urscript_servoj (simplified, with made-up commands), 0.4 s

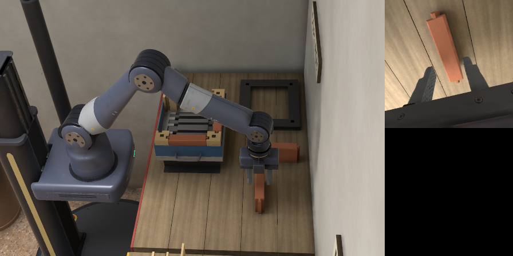R joints 10 50 63 0 67 -99, 612 -93 103, 0 0 -100, 100 0 0, 46. Torso joints 410. Base. Camera 642 -1259 1465, -13 71 -69, 99 11 -8
servoj([0.1662, 0.8677, 1.0950, -0.0021, 1.1727, -1.7313])
rq_move(149)
set_torso([0.410])
set_base([0.000, 0.000, 0.0000])

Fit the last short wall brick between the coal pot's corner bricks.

servoj([0.1419, 0.9251, 1.1178, -0.0015, 1.1004, -1.7160])
